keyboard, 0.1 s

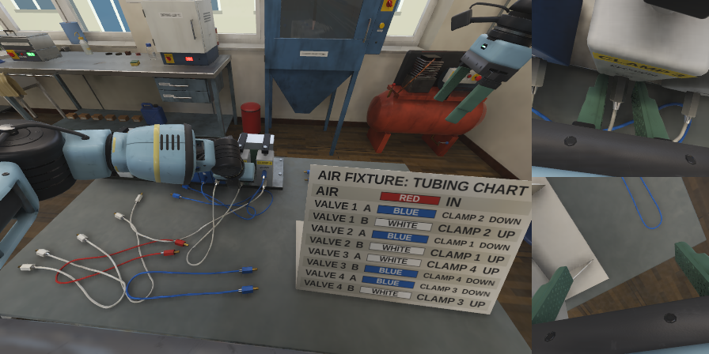R 408 179 418, -16 98 7, 39 0 92, 110. L -85 455 452, 4 87 49, 100 0 -8, 27. Base. Head 5 44. Camera 1369, 0 69 72, 100 0 0

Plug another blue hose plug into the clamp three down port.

L> a1 r6 s3
